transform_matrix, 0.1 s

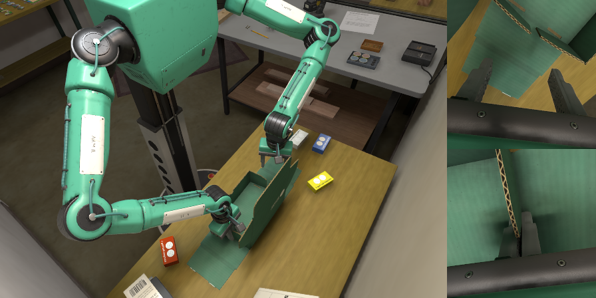R 459 -238 877, 21 0 -98, 2 -100 0, 3. L 454 43 978, 0 -1 -100, -91 -42 1, 69. Base. Camera 758 -548 1843, -45 48 -76, 79 61 -8
right matrix: 0.977 0.020 0.211 0.459 0.019 -1.000 0.003 -0.238 0.211 0.001 -0.977 0.877; gripper: 0.003
left matrix: 0.420 -0.908 -0.004 0.454 -0.908 -0.420 -0.007 0.043 0.005 0.007 -1.000 0.978; gripper: 0.069
base: 0.000 0.000 0.000

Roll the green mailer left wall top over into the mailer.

right matrix: 0.976 0.017 0.216 0.460 0.019 -1.000 -0.006 -0.240 0.215 0.010 -0.976 0.867; gripper: 0.000
left matrix: 0.672 -0.740 -0.007 0.455 -0.740 -0.672 -0.012 0.072 0.004 0.013 -1.000 0.972; gripper: 0.071
